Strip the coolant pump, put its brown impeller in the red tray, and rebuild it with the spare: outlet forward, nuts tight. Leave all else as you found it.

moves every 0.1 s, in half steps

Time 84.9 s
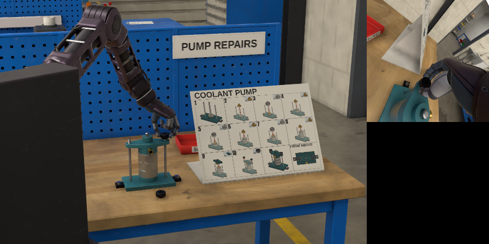C518 R484640662500600500600500505022t513521604i520556605m505557605r492534553l483533548e446548616

R500496500500394500500r500500498l500500498
R500496500500418500500r500500498l500500498
R499496498500434500500i498492498r500500498l500500498e503488489
R498496496500440500500
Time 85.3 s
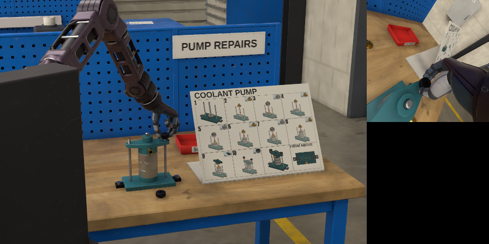C518 R484640662500600499581500559022t513521604i520555605m505556605r492533551l482533546e444543613

R500496496500434500500t500522493m499490496r500500498l500501498
R501496497502420499500
R501496497502404499500
R501496497502392499500t499521493i499491497r500501499l500501499
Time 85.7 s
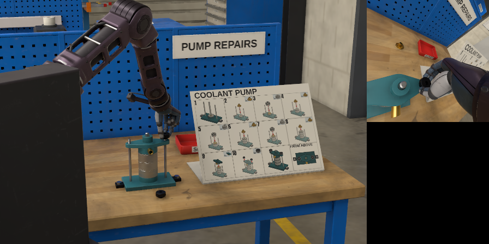C518 R484639662500600500542500591022t514521604i519556605m504556605r492533549l482534544e466543599

R502498499502388499500
R500498500502384499500t498520493r500501499l500501499
R500496500501386497500
R500498500499390498500
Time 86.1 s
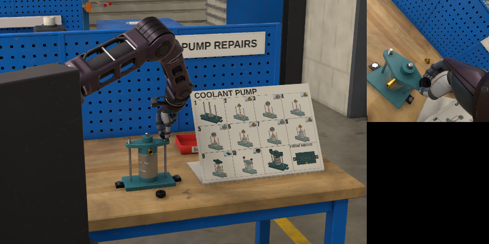C518 R484640661500600500453500588022t513521604i520556605m504556605r492534548l482535543e479555591

R502496499500404500500t499515496i499494498m501493497
R500496500500436500500t500504499i500498499m500498499
R500496500502480499500t500498500i500501500m500501500
R500496500502538499500t500496500i500503500m499503500
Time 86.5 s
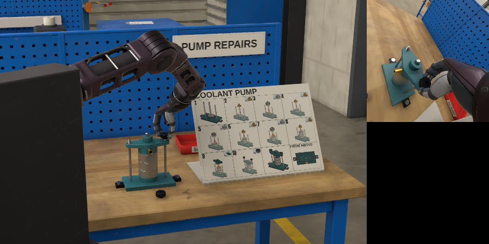C518 R484640662500600500427500568025t513520604i520558605m504558605r492534548l482535543e480564595

R500498500500588500500i500503500m500503500
R499498498500612500500t500498500
R497496499500616500500m500501500
R497498499500616500500t500499500m500501500r500500502l500500501
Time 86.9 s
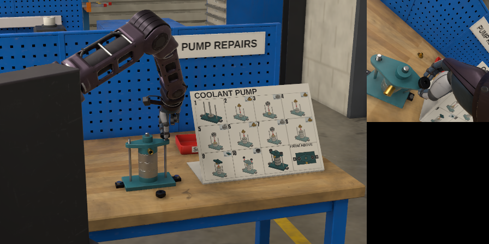C518 R485639661499600500496500600030t513517604i520560605m504560605r492534548l482535543e477551591

R496500500500614500500
R497500499499606498500i500501500m501501500r500498503l501498503
R498498501499598498500r500498503l500498504
R498500501499582498500l500499503
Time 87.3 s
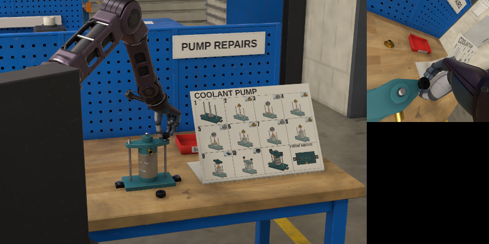C518 R485639662499600500559500581031t513517604i520561605m505561605r492533551l482533546e459542603

R496500497499568498500r500501504l500500502
R498498501502556499500e414514550
R498498501502554499500l500500501e482512517
R501500497500562500500t499504500i500497500m500496500l500500502
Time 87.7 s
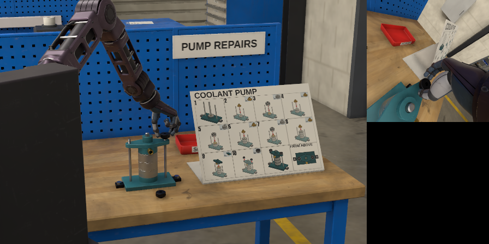C518 R484639662501600500591499542032t513517604i520561605m505561605r492534555l482533548e443543613

R502502495500586500500
R498500496501606502500t500501500i500497500m500496500
R496500497499614503500t501500500i500497500m500497500
R496500497498598501500t501504500i499500501m500499500
